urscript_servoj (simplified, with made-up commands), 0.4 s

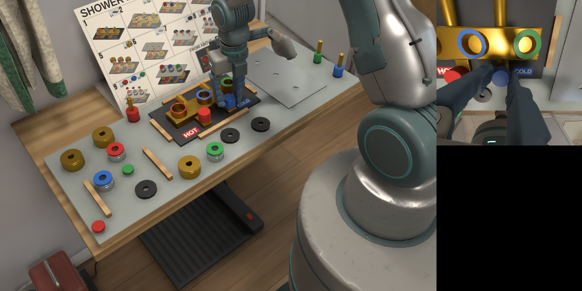R joints 3 37 115 0 28 -169, 515 -30 65, -1 0 -100, -24 -97 1, 31. Torso joints 185. Camera -151 469 773, 57 -38 -73, -58 -81 -4
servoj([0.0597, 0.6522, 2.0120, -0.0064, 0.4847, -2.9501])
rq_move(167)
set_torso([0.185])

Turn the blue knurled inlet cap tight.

servoj([0.0543, 0.6486, 2.0219, -0.0084, 0.4805, -2.7209])
rq_move(197)
